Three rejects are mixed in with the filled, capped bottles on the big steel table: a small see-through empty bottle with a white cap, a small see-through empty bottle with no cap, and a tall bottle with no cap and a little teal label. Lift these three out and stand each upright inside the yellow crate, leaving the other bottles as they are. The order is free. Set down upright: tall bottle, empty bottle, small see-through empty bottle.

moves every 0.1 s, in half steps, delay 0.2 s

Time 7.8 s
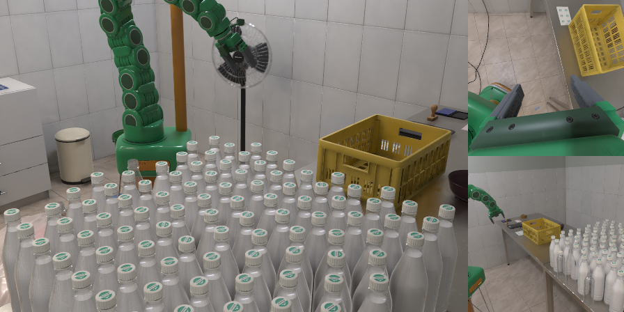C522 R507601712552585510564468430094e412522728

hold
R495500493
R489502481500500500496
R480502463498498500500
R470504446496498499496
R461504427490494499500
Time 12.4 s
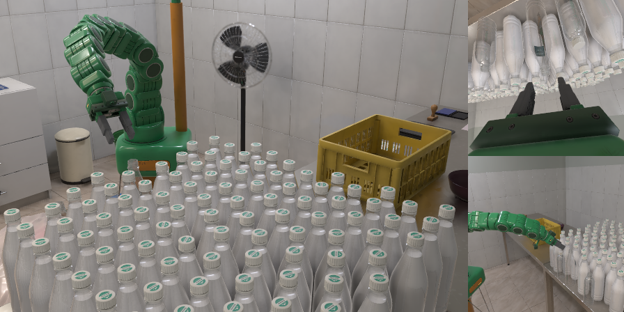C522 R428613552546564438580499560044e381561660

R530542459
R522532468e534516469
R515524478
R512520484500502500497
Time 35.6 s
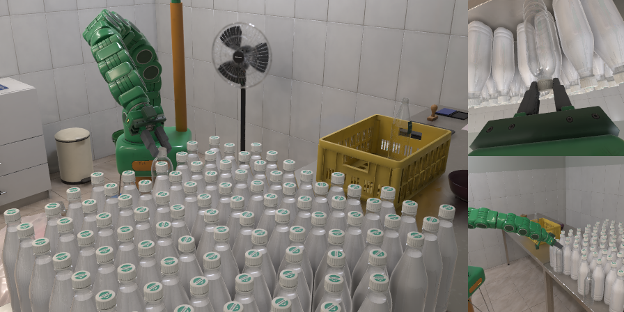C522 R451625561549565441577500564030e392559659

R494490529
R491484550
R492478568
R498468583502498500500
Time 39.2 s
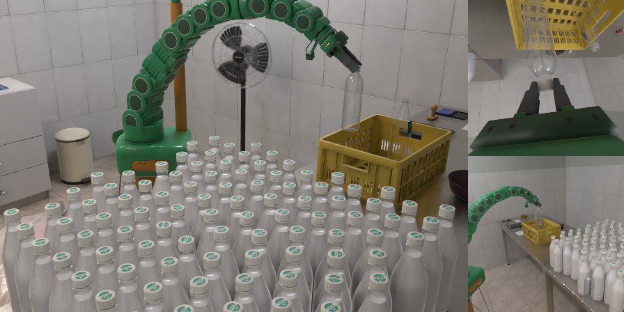C522 R598588645569565468542500591030e491544699

R579570527
R577578525500498500500
R572578520
R565584519
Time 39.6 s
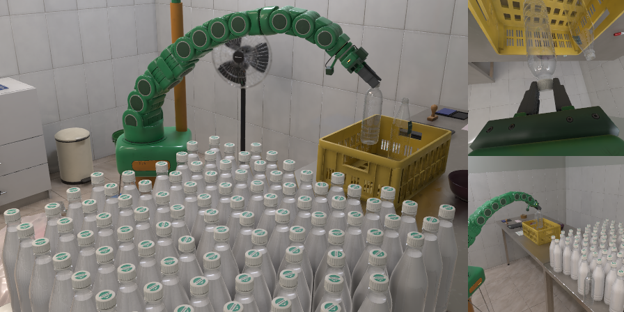C522 R617602651570565470540500592030e507558700

R555582518
R540572510
R525560504
R512544502
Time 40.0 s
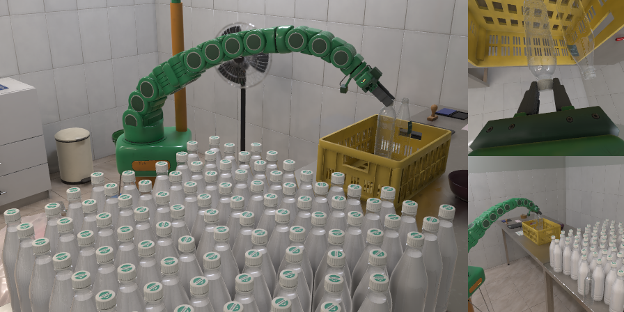C522 R629617655570565470539500592030e520573701

R506534501
R502530500
R500532500
R498528500
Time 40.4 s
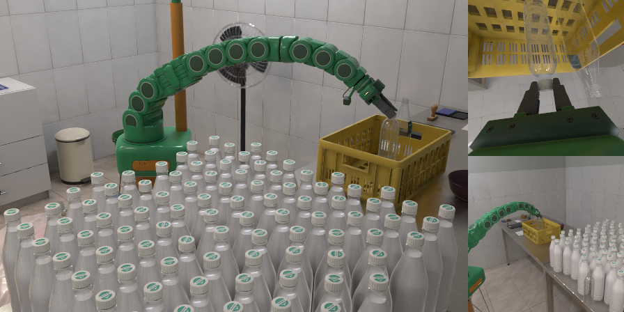C522 R633629655570565470539500592030e523580701

R500524500
R500514500
hold
hold
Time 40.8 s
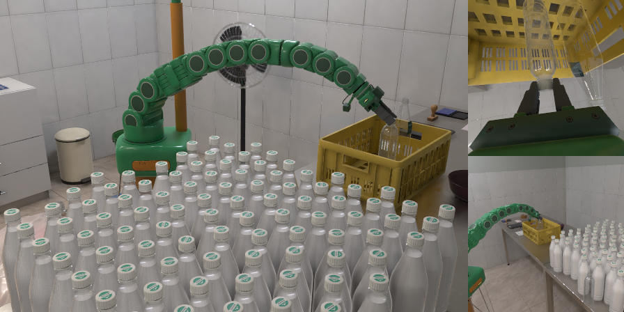C522 R633635655570565470539500592030e524582701

hold
hold
hold
R498502500500500500524
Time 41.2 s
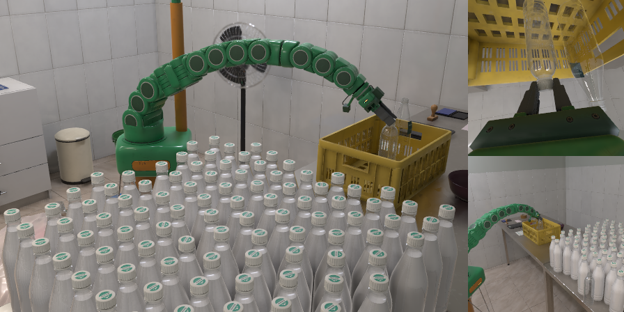C522 R633635655570565470539500592030e524582701

hold
hold
hold
R500496500
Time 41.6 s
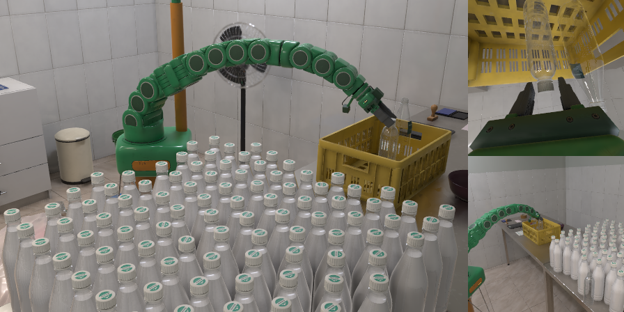C522 R633635655570565470539500592048e524582701

R494486501
R486474504
R473456506
R458442504
